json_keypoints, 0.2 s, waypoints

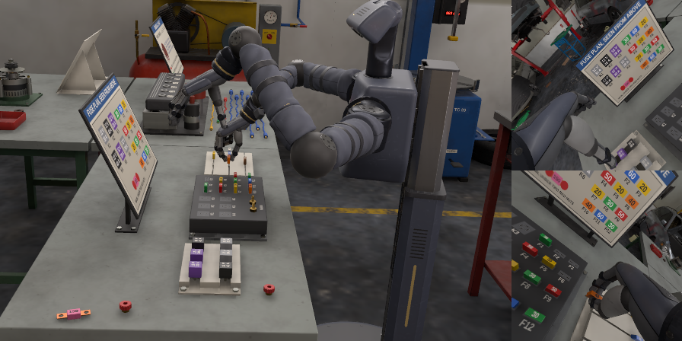R 486 -106 900, 0 0 -100, 97 23 0, 5, tips 15 37 124, 23 57 125, 6 56 125, -10 42 57, -22 42 52. L 462 355 1146, 0 0 -100, -100 0 0, 96, tips 15 12 123, 21 -106 124, 4 -106 125, -12 -107 122, -28 -104 102. Base. Camera 102 1726 1554, 15 -93 -35, -98 -18 5
{"right": {"points": [486.7, -105.8, 1020.2, 474.4, -109.0, 900.2, 498.5, -103.4, 900.2], "thumb": [15.1, 36.7, 123.7], "index": [23.1, 56.6, 124.9], "middle": [6.4, 56.4, 124.8], "ring": [-9.5, 41.7, 57.1], "little": [-21.6, 41.5, 52.2]}, "left": {"points": [462.2, 355.0, 1265.8, 404.1, 354.8, 1145.9, 520.1, 355.0, 1145.7], "thumb": [15.1, 12.0, 123.1], "index": [21.1, -105.7, 124.2], "middle": [4.0, -106.2, 125.3], "ring": [-12.5, -106.9, 121.5], "little": [-28.1, -104.4, 102.2]}, "base": [0.0, 0.0, 0.000]}

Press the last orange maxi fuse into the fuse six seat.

{"right": {"points": [488.9, -59.7, 1019.6, 478.9, -62.1, 899.7, 498.4, -57.7, 899.6], "thumb": [16.1, 46.8, 119.9], "index": [22.3, 51.8, 123.2], "middle": [6.0, 52.4, 122.9], "ring": [-10.6, 42.5, 55.7], "little": [-21.4, 41.9, 51.4]}, "left": {"points": [461.9, 354.9, 1266.1, 403.8, 354.6, 1146.2, 519.8, 354.9, 1146.1]}}
